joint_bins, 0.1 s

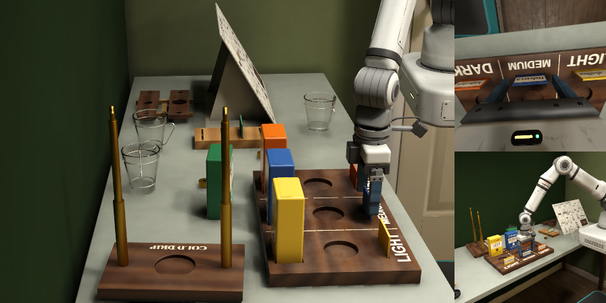R joints -62 50 98 0 32 57, 323 493 65, 0 0 -100, -8 100 0, 90. Torso joints 543. Base. Camera 533 1732 685, 5 -92 -39, -100 -5 -1

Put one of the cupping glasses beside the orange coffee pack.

129 123 131 128 130 127 209 128 128 128 128
